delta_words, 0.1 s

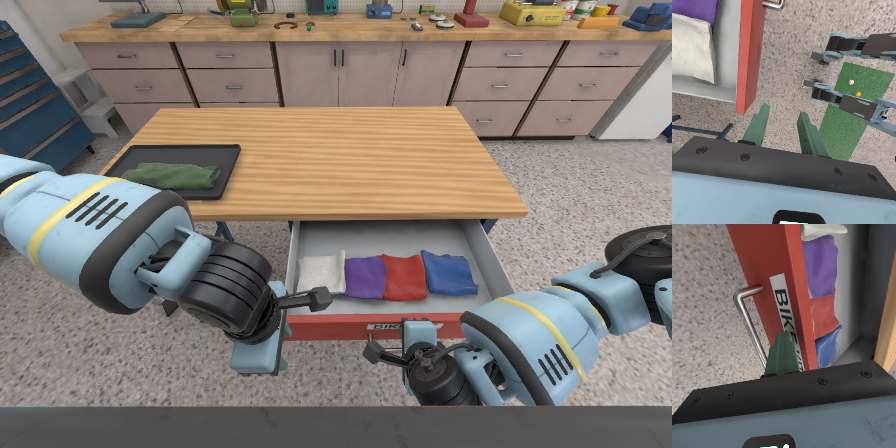R 142 554 184, 2 79 62, 0 -62 79, 0. L -88 449 127, 11 99 -1, -1 0 -100, 39. Base. Head 0 49. Camera 1360, 0 75 66, 100 0 0

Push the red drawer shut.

R left 1 down 1 away 8 tipaway 0 B500500500
